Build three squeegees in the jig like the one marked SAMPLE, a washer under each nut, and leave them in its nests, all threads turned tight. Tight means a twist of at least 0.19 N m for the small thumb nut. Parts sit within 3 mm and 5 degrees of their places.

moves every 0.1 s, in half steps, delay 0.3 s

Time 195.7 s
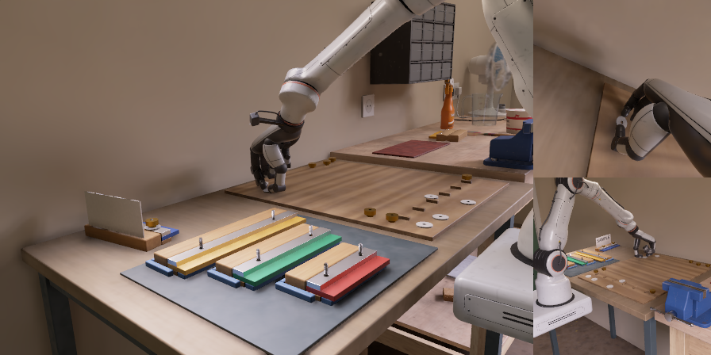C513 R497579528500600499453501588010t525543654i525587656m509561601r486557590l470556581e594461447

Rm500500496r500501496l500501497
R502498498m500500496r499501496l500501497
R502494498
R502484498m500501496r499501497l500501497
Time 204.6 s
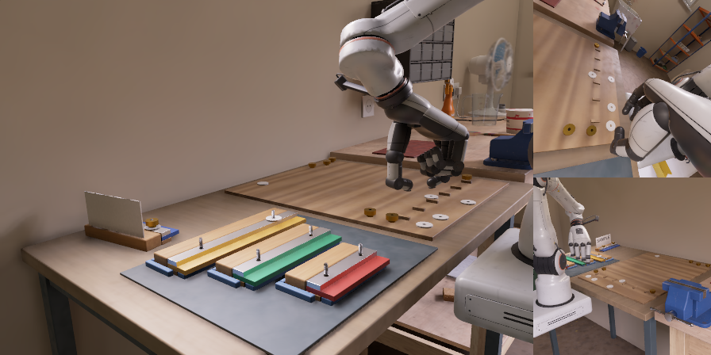C513 R570564454499600500595500530018t524538655i524595657m509562605r486557594l470555584e634452424

R504514498
R502506498
hold
hold
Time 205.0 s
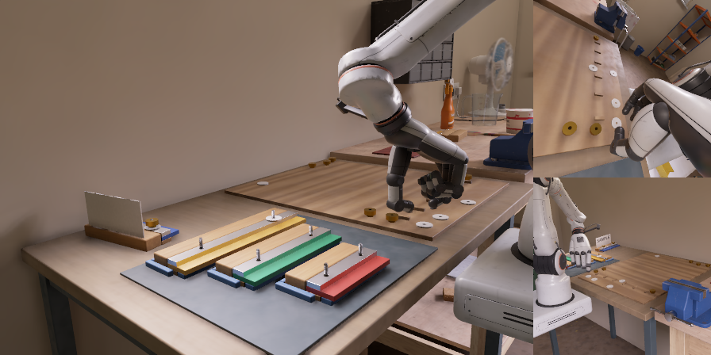C513 R570572454501600501596499529018t524538655i524595657m509562605r486557594l470555584e629452424

hold
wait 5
R508508498
R510518498500500502500
R512526501
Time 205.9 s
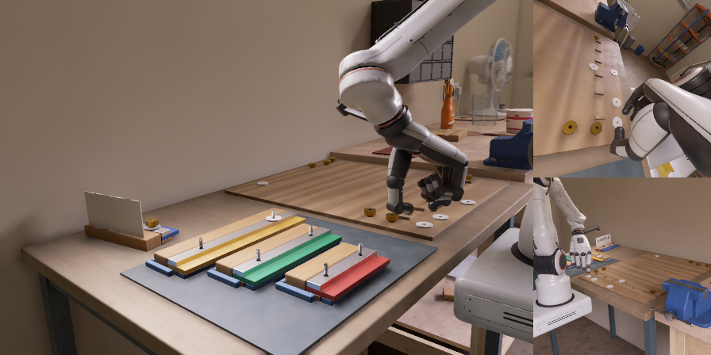C513 R570572454500600500596500529018t524538655i524595657m509562605r486557594l470555584e629452424

R510526498498498502500
R506520498
R504512498
R502506498
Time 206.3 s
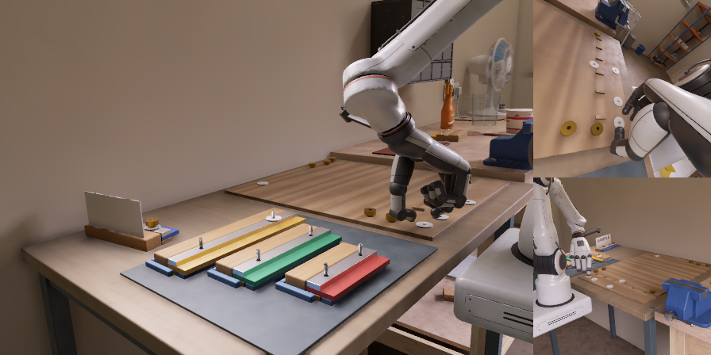C513 R572577454499600500596501530018t524538655i524595657m509562605r486557594l470555584e628452424

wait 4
R504502498t500505500i500495500
hold
R502502498i501495500
Rt500502500i501495500
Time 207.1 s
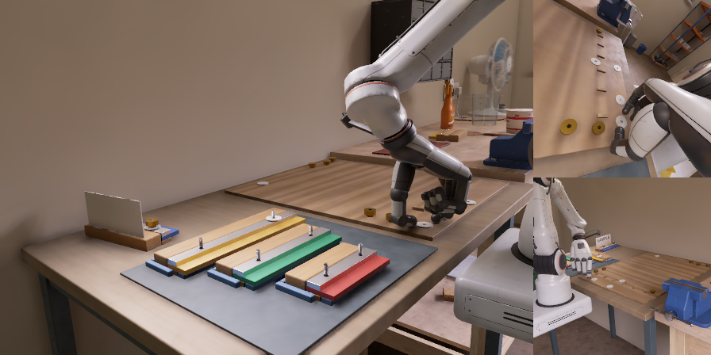C513 R572579454499600499595501530018t524539655i524595657m509562605r486557594l470555584e627452424

Ri501495500
Rt500502500i500495500
Rt500499499i500499499
Rt500501498i500497498m500500499r500500499l500500499
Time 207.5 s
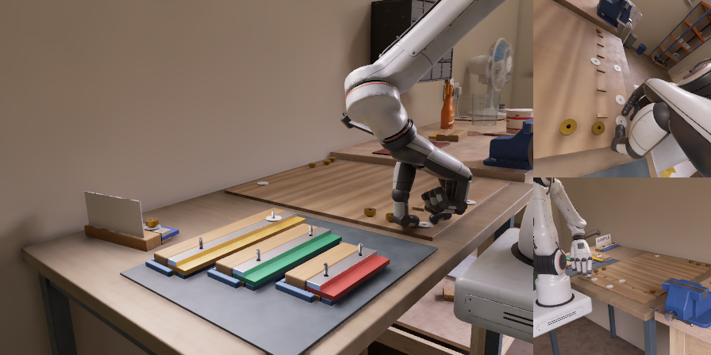C513 R572579454499600499595501530010t524544655i525588657m509562605r486557594l470555584e627452424

Rt501504498i501495498m500500496r500500496l501501496
Rt501505498i501495498m500500495
Rm500500495r500500496l501501496
R502502498t500507498i501494498m500500495r500500496l501501497
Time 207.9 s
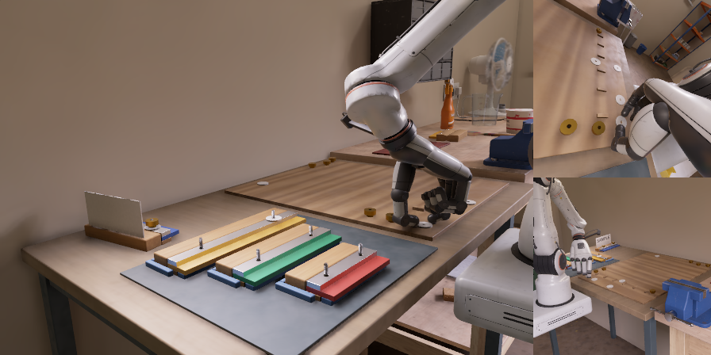C513 R572579454499600499595501530010t524543654i525587656m509562604r486557593l470555584e627452424

Rm500500496r500500496l501501497
R502504498m500500496r500501496l500501497
Rm500500496r500501496l500501497
R504502498
